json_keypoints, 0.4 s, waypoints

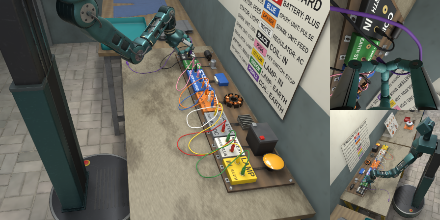R 569 331 115, 79 2 -61, 61 -1 79, 1, tips 0 -6 133, 9 5 137, -9 5 137. Base. Camera 233 -894 755, 13 75 -65, 99 -14 3
{"arm": {"points": [473.5, 328.0, 187.7, 562.4, 331.0, 106.4, 575.1, 330.8, 123.1], "thumb": [0.0, -5.6, 133.0], "index": [9.2, 5.3, 137.1], "middle": [-8.8, 5.1, 137.2]}, "base": [0.0, 0.0, 0.000]}

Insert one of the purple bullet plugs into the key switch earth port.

{"arm": {"points": [491.1, 334.5, 168.0, 571.9, 334.3, 78.7, 585.6, 334.4, 93.4], "thumb": [0.0, 1.7, 128.1], "index": [-7.6, -4.6, 121.7], "middle": [7.6, -4.4, 122.6]}}
